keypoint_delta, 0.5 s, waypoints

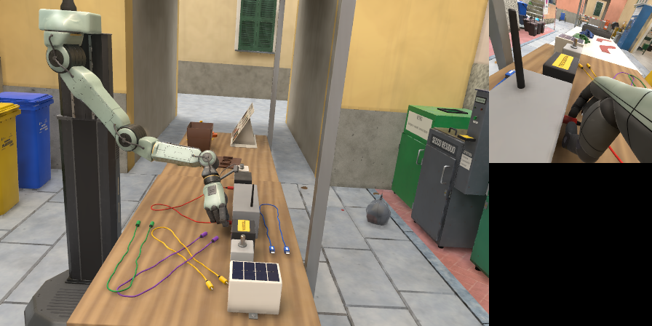R -20 662 1348, 36 93 -5, -10 -2 -100, 0, tips 20 42 128, 24 68 131, 8 54 75, -14 51 67. Base. Camera 697, 2 29 96, 100 -7 0

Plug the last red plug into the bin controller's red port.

R485477494500500511502500501t500498501i500501500m500500500r500500500 B500500501
